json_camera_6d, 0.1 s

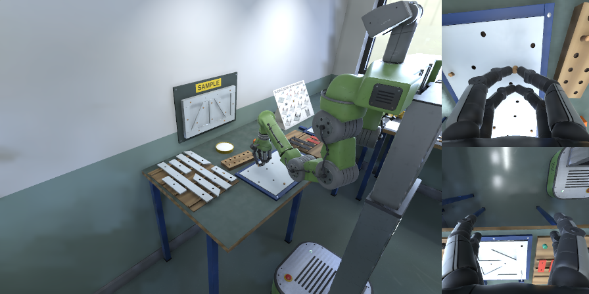R 914 -87 1471, 0 86 51, -73 35 -59, 126, tips 18 -74 147, 18 74 147, -18 74 147, -18 -74 147. L 217 80 1301, -1 85 52, -60 -42 68, 6, tips 18 9 147, 18 -12 147, -18 -6 146, -18 6 146. Base. Camera 809, 0 -86 -51
{"right": {"position": [0.914, -0.087, 1.471], "rotation": [0.682, 0.372, -0.630, -0.731, 0.348, -0.587], "gripper": 0.126, "thumb": [0.018, -0.074, 0.147], "index": [0.018, 0.074, 0.147], "middle": [-0.018, 0.074, 0.147], "ring": [-0.018, -0.074, 0.147]}, "left": {"position": [0.217, 0.080, 1.301], "rotation": [-0.801, 0.306, -0.515, -0.599, -0.421, 0.681], "gripper": 0.006, "thumb": [0.018, 0.009, 0.147], "index": [0.018, -0.012, 0.147], "middle": [-0.018, -0.006, 0.146], "ring": [-0.018, 0.006, 0.146]}, "base": [0.000, 0.000, 0.000]}

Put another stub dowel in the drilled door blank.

{"right": {"position": [0.914, -0.087, 1.471], "rotation": [0.682, 0.372, -0.630, -0.731, 0.349, -0.586], "gripper": 0.126, "thumb": [0.018, -0.074, 0.147], "index": [0.018, 0.074, 0.147], "middle": [-0.018, 0.074, 0.147], "ring": [-0.018, -0.074, 0.147]}, "left": {"position": [0.257, 0.104, 1.269], "rotation": [-0.801, 0.304, -0.515, -0.598, -0.408, 0.690], "gripper": 0.000, "thumb": [0.018, 0.003, 0.145], "index": [0.018, -0.004, 0.144], "middle": [-0.018, -0.001, 0.144], "ring": [-0.018, 0.002, 0.144]}, "base": [0.000, 0.000, 0.000]}
